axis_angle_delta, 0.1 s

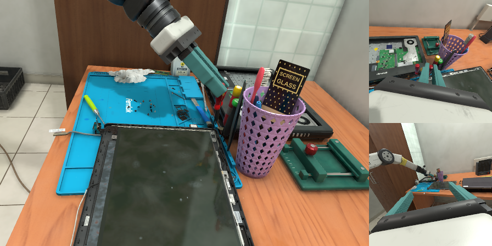R 562 -24 256, 30 95 -7, 95 -30 1, 110. L 803 689 114, 73 29 -62, 36 -93 0, 11. Camera 1041 243 343, -48 69 -54, 77 62 12

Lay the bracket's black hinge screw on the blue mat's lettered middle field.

right position: 0.0 0.0 0.0; rotation: 0.35 -0.93 -0.06 0.1
left position: 0.0 -0.1 -0.5; rotation: -0.06 0.04 1.00 9.8; gripper: 0.0
